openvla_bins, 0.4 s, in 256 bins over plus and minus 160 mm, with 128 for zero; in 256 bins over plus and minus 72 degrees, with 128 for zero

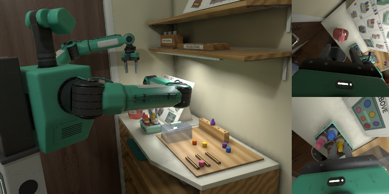R 45 114 1407, 7 97 24, 99 -3 -16, 24. L -95 -171 1565, 7 97 25, 90 5 -44, 64. Base. Camera 1347, -6 -97 -25

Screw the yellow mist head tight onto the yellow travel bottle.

127 130 129 134 212 149 0 128 128 128 128 128 128 148 128 128 128
